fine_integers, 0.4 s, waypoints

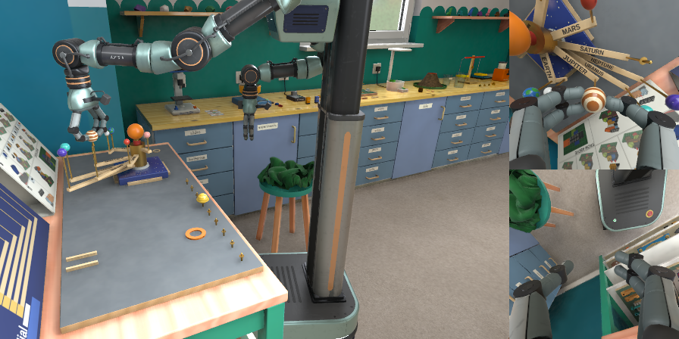R 174 -255 46, 0 -3 -100, 13 99 -3, 60, tips 0 -39 146, 12 38 146, -12 38 146. L 641 147 158, -3 -4 -100, 32 95 -4, 23, tips 0 21 128, 12 -20 131, -12 -18 130. Base. Camera 231 1138 477, -5 -92 -39, -100 5 1
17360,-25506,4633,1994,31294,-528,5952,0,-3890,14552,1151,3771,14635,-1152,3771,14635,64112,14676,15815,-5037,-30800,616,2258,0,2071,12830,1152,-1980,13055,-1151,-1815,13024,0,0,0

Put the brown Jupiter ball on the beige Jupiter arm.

17442,-25499,4616,1995,31300,-538,5982,0,-3874,14561,1152,3826,14649,-1151,3826,14649,63991,14704,13991,-5013,-30658,578,723,0,770,12234,1151,-596,12468,-1152,-547,12413,8,-2,0
